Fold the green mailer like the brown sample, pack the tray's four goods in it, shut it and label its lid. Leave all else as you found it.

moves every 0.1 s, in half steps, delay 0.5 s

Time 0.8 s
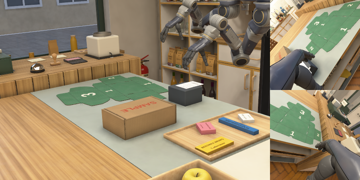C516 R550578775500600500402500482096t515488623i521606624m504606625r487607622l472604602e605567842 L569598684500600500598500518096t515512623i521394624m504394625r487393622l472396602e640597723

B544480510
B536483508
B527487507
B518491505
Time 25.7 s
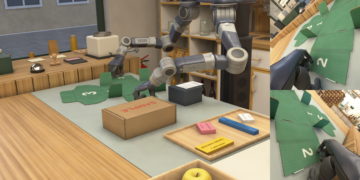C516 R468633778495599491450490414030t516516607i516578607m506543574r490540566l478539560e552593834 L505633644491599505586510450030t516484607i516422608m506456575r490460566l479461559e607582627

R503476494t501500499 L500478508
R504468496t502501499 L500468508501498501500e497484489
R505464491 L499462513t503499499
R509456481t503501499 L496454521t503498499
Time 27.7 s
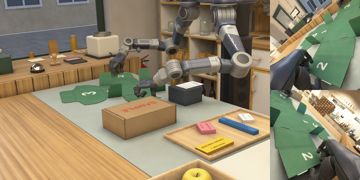C516 R468629775486596476452472417030t516516607i516578607m506543574r490540566l478539560e557598832 L504629648476596514584528453031t516485607i516422608m506456575r490460566l479461559e613588632

R512442464 L491442536t500499499
R514440456 L490440546
R517440447 L488438554501500501500t501499499
R519444439493500504500 L487442564504500507500
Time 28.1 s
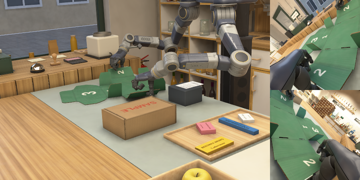C516 R470621768486596476453473416030t516515607i516578607m506543574r490540566l478539560e556597833 L502621654476596513584527453031t516485607i516422608m506456575r490460566l479461559e612586630

R522450433483500509500e491506486 L485452568508500515500e479502502
R526466428476500514500e511524477 L485468574512500522500e491524516
R527482427472500515500t502501500e527540465 L486482577516500526500e498546531
R526498428471500517500e542550455 L486496577518500531500t502500500m500501498e506560544
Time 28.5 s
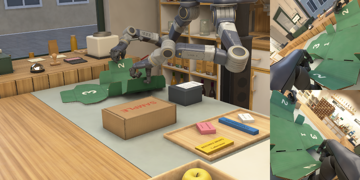C516 R472608760487596476453473416030t515515607i516578607m506543574r490540566l478539560e551593834 L499608663476596514584527453030t515484607i516422608m506456575r490460566l479461559e607580626

R525512430471502517500m500499499e553554449 L487510575518500531500t503499500
R522524436468502517500 L488530568518500531500t504499500
R518526451472500515500 L490528551516498526500
R503498500499500501500 L501500501501498501500m500500501
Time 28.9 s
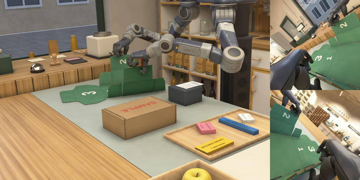C516 R477599744480591464456459420032t514514608i516578607m506544575r490540566l478539560e549594831 L495599678464591520579541455031t514485607i516422608m506455576r490460566l479461559e603580626

R485470549524500486500 L511470450486500476500
R474468577533500482500 L514468423481500468500t500501500e478426433
R473480584532500481500 L518482416482500467500
R473492590529500483500e455440554 L522492409483500471500t499501500
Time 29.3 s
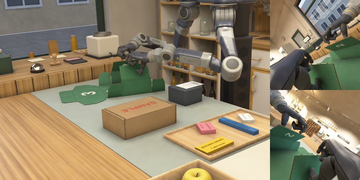C516 R481601729469578445462437433029t516516607i516578607m506543574r490540566l478539560e560606820 L491601694445578531567563461030t517484607i516422608m506457574r490460566l479461559e605594637

R476494587528500485500e463442548 L524492410484500474500
R481470567529500483500t499500500e445426539 L519470433483500471500t499500500
R487448540531500482500 L510450460482500469500t499500500
R495462517522500488500 L502462483487500479500
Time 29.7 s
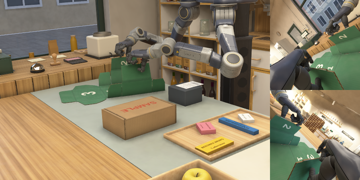C516 R478597740476588458457452424030t516516607i516578607m506543574r490540566l478539560e554601825 L494597683458588524576548457030t518484607i516422608m506456574r490460566l479461559e604588631

R499486504 L501486496
hold
hold
hold
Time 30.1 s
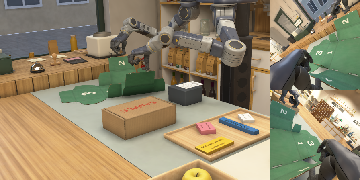C516 R473593757488597479452475416030t516516607i516578607m506543574r490540566l478539560e543587836 L499593666479597512584525452031t517485607i516422608m506456575r490460566l479461559e602572622

hold
hold
L500500500
hold
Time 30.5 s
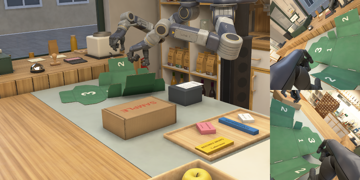C516 R473590758492599485452483414030t516516607i516578607m506543574r490540566l478539560e537579837 L499590664485599508586517451031t516485607i516422608m506456575r490460566l479461559e598564619

hold
hold
Lt500500501i500499502
Lt501504508i501493510m499499511
Lt502513515i502483516m498486535
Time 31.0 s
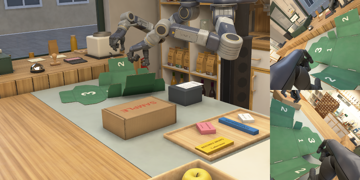C516 R472590758492599485452483414030t516516607i516578607m506543574r490540566l478539560e537579837 L499590664485598508586517451031t516485607i516422608m506456575r490460566l479461559e598565619

Lt499522515i505477514m499463547
Lt500522508i507482506m501442538
Lm502455518
Lt499506499i504497499m502473502
Lt498503500m500488500
Lm500493500
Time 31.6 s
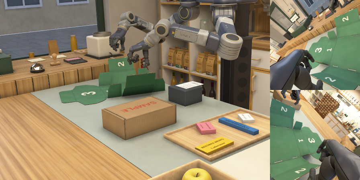C516 R473590758492599485452483414030t516516607i516578607m506543574r490540566l478539560e537579837 L499590664485598508586517451047t517492618i517409622m505452597r490460566l479461559e598565619

hold
hold
hold
hold
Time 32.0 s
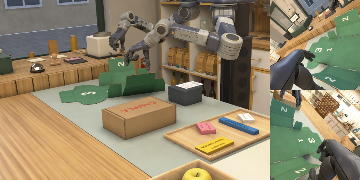C516 R473590758492599485452483414030t516516607i516578607m506543574r490540566l478539560e537579837 L499590664485598508586517451096t516510623i524395624m507400625r490460566l479461559e598565619

Rt500499501i500501502m500500501
Rt502495508i500507511m499501512r500499505l501499501
Rt502486515i502517517m498512532r499501525l502497513
Rt498478515i503522514m498540547r497526550l499509538
Rt498478508i504516507m498559538r497560550l493541547
Rt499486502i504507501m500544520r499560531l491562531
Rt500494499i503504499m500525502r500544507l494556507
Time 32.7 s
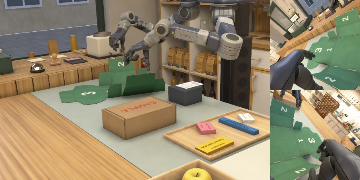C516 R473590758492599485452483414030t516516608i516579608m506543575r490540566l478539560e537579837 L499590664485598508586517451096t515512623i524394624m506394626r490460566l479461559e598565619

Rt500497499m500512499r501516498l499528495
Rr500508498l501511495
Rl500505497
hold
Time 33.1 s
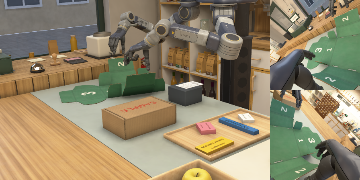C516 R473590758492599485452483414088t515492624i519603625m504588625r487576622l475559606e537579837 L499590664485598508586517451096t515512623i524394624m506394626r490460566l479461559e598565619

hold
hold
Rl500499501
hold
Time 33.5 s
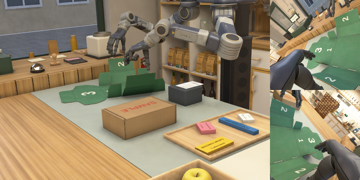C516 R473590758492599485452483414096t515488623i521601626m504606625r488605622l472602604e537579837 L499590664485598508586517451096t515512623i524394624m506394626r490460566l479461559e598565619

Rl501500500
R494498497503488503500t500514502i500496500m500491501r500492500l501495503 L502494516498510496500t500488501i500512501m500507499
R477500489510462504500t500518502i500491500m500487501r500487500l501491505 L501486542491530489500t500484501i500517501m500511499
R461500483514442505500t500517501m500488500r500487500l500490505 L498484561485544484500t500485501i500515501m500512500
R457498479514438508500t500512500m500489500r500487500l500490504 L495488567485546484500t500488500i500513500m500513500e417456513
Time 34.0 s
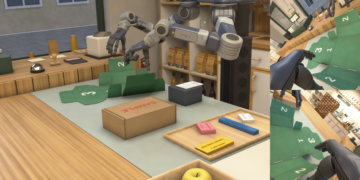C516 R473590758492599485452483414096t515488623i521601626m504606625r488606621l472604602e537579837 L499590664485598508586517451096t515512623i524394624m506394626r490460566l479461559e598565619

R464498477512444508500t500512500i500494499m500489500r500487500l500491502 L497494565490542488500t500487500i500513500m500513500e424468520
R471498475512452508500t500514500i500491499m500488500r500487500l500490501 L498498564494536495500t500487500i500513500m500512500e437484523
R474500475510458507500t500513500i500490500m500488500r500488500l500487500 L498506561499532499500t500488500i500512500m500512500e444498527
R475500474507466507500t500510500i500489500m500488500r500488500l500488500 L495522558500528500500t500490500i500512500m500512500e450508530
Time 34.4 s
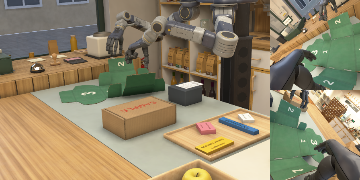C516 R469590757492599489469487406079t515501625i521594627m504597626r488597621l473597606e533576835 L499588670491599506578511439079t515499624i524408625m506402625r490460566l479461559e593562619

R475502474506474508500t500508500i500488500m500488500r500488500l500488500 L491538557500526500500t500491500i500505500m500512500
R478504474504484507500t500502500i500488500m500492500r500495500l500495500 L488552557500524500500t500498500i500505500m500507500
R484514474502492504500t500502500i500494500m500494500r500496500l500495500 L488564557500522500500t500497500m500505500
R485530472500496506500t500502500i500495500m500496500l500498500 L486576556501520501500i500501500m500501500
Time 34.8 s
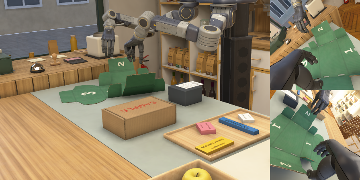C516 R461590752491599494510495401053t515516625i521585625m504583626r488581621l473584609e519566825 L498588684500600500556500417050t515485624i524423625m506417625r490460566l479461559e576555623

R488554469t500505499m500498499 L485586554501516501500t501489498i499505499m500504499r500499499l500500499e470538541
R492574468499500504500t500502500i500497500m500499500 L482596552499510501500t500498499i500501500m500501500r500499500l501500500e469536545
R495568473 L484582540499506501500t501491498i499505499m500505499r500500499l500500499e476532540
R500534486 L494542521t500504501i500498501m500500501r500500501l500500501
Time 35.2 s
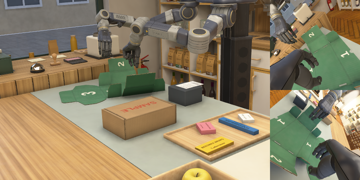C516 R455591746487599496527500404032t515524625i521571626m504570626r488570621l472572609e513559814 L495597697501600500539500408031t515477625i524431625m506430625r490460566l479461559e567558629

R503506497500502503500 Lt500503501
Lr500500501
R504498501499500501500
hold
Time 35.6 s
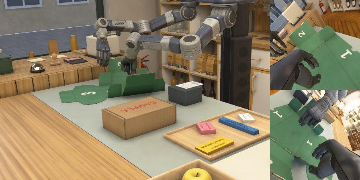C516 R452605739485599496528500404025t515527624i521568626m504568625r488568621l472570609e512563808 L491617708501600500529499404022t515471623i524435625m506433625r490459565l479461559e560567638

hold
hold
R503496500
L503496500
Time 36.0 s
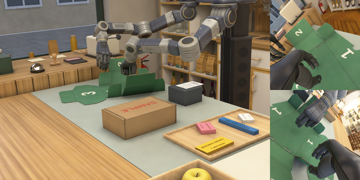C516 R452607738483598496528500404026t515527625i521567626m504568626r488568621l472570609e513565807 L490620710500600500528500404025t515473624i523433626m506433625r490460566l478461560e559569641

hold
R503498500
hold
hold
R504512501t500503499i500498499m500499499r500498500l500498500 L503528500
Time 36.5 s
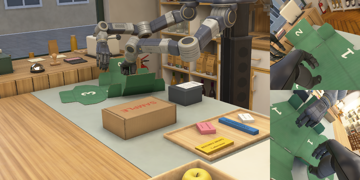C516 R452607738483598495528500404026t515527625i521567626m504568626r488568621l472570609e513565807 L490620710500600500528500404026t515474624i524433626m506433625r490460566l478461560e559569641

R504526501t500507498i500496499m500497499 L504554501
R503532500t500502500i500498500m500499500 L504554501
R503530500t500505499i500498500m500498500 L503540500
R503530500t501507498i500496499m500498499 L503526500
R501528501t500501501i500497500m500496500r500496500l500496500 L503530500
